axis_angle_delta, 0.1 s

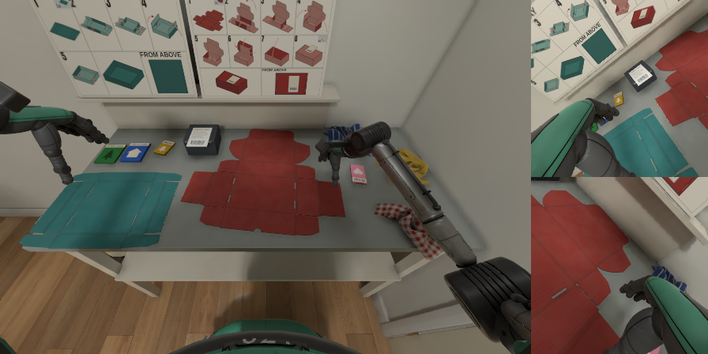R 561 -204 878, -7 -1 -100, 99 15 -7, 96, tips 15 -12 123, 21 106 124, 4 106 125, -13 107 122, -28 104 102. L 414 370 1075, -1 -5 -100, -100 2 1, 96, tips 15 12 123, 21 -106 124, 4 -106 125, -13 -107 122, -28 -104 102. Base. Head 0 45. Camera 108 0 1361, 66 0 -75, 0 -100 0

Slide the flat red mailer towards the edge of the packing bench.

right position: 0.1 0.0 0.0; thumb: 0.0 0.0 0.0; index: 0.0 0.0 0.0; middle: 0.0 0.0 0.0; ring: 0.0 0.0 0.0; little: 0.0 0.0 0.0
left position: 4.7 -1.3 -3.7; rotation: -0.86 0.14 -0.49 4.0
base: 0.0 0.0 0.0
